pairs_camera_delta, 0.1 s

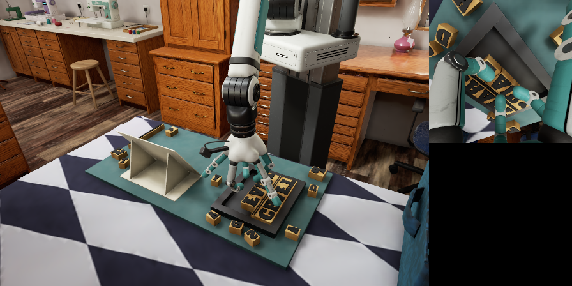R 84 107 777, 10 88 46, 63 -41 65, 37, tips 0 -26 132, 110 -36 131, 16 22 132, -16 21 132, -109 -35 133. Base. Camera 567, -4 -86 -52

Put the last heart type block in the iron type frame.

position x=-30 y=-37 z=+30 rotation rx=+1.5 ry=+8.9 rz=+5.5 grip=-1 thumb thumb_x=+0 thumb_y=-1 thumb_z=+1 index index_x=+3 index_y=-1 index_z=-2 middle middle_x=+0 middle_y=-1 middle_z=+0 ring ring_x=+0 ring_y=+0 ring_z=+1 little little_x=-3 little_y=-1 little_z=-2 | base forward=+0 left=+0 turn_left=+0.0
